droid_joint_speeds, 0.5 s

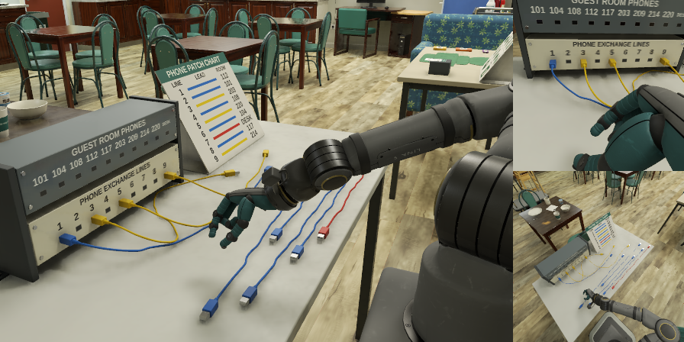R joints 111 75 77 138 55 -22 -81, 440 -96 914, 35 56 -75, 85 -52 0, 14, tips 13 21 104, 13 58 105, 5 36 62. Torso joints 569. Base. Camera 116 480 1312, 37 -84 -39, -91 -41 0

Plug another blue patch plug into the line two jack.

[-0.68, -0.69, -0.77, -0.30, -0.01, 1.15, -0.02, 0.83, 0.000, 0.000, 0.000, 0.000, 0.000, 0.000, 0.000, 0.000, 0.000, 0.001, 0.000, 0.000, 0.000]
